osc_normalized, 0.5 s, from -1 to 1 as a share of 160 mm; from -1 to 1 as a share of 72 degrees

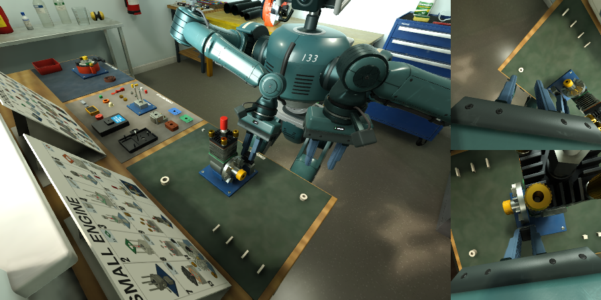R 378 53 82, 34 -1 -94, -3 -100 1, 19. L 386 248 188, 0 0 -100, 48 -88 0, 38. Base. Camera 791 318 528, -56 -49 -67, -67 74 2

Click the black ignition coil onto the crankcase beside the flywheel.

[0.001, 0.002, -0.052, 0.000, 0.000, 0.000, 0.80, 0.000, 0.000, 0.000, 0.000, 0.000, 0.000, 0.31, 0.000, 0.000, 0.000]
